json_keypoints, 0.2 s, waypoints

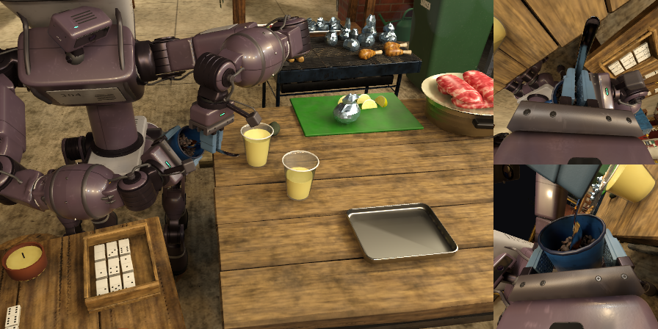R 586 286 116, -80 58 12, 27 53 -80, 77. L 640 352 149, 3 -10 -99, 74 -67 9, 8. Camera 1495 348 684, -82 8 -57, 11 99 -1
{"right": {"points": [682.0, 216.5, 101.2, 572.8, 260.6, 154.7, 598.5, 312.3, 77.1]}, "left": {"points": [636.7, 364.0, 267.9, 650.5, 342.3, 149.9, 629.8, 361.0, 147.3]}}

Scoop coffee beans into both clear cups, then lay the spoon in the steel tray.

{"right": {"points": [682.0, 216.5, 101.2, 574.1, 263.2, 150.9, 597.1, 309.6, 81.1]}, "left": {"points": [654.8, 381.3, 255.3, 654.2, 349.1, 139.3, 639.1, 362.3, 137.4]}}
